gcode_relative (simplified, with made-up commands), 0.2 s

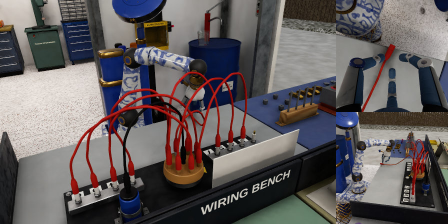R 288 274 54, -39 14 -91, 24 97 4, 38, tips 0 -27 146, 23 14 147, -23 14 146. Base. Camera 1258 -283 592, -82 36 -45, 42 91 -4

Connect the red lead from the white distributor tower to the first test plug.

G91 G1 X-7.1 Y1.9 Z-11.5 A0.0 B0.0 C0.0 S37.2
